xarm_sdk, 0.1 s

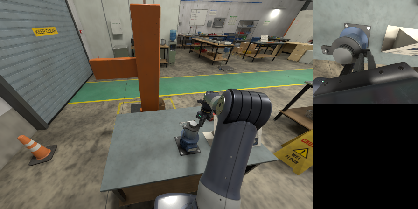R 552 -117 1019, 0 0 -100, 58 -82 0, 12. Base. Camera 28 159 1580, 79 6 -61, 8 -100 0
arm.set_servo_cartesian([551.8, -117.0, 1019.0, 179.8, -0.2, 35.3])
arm.set_gripper_position(94)
base.move(0.0, 0.0, 0.0)

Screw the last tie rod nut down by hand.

arm.set_servo_cartesian([551.8, -116.0, 1019.4, 179.8, -0.1, 33.3])
arm.set_gripper_position(1)
base.move(0.1, 0.1, 0.0)
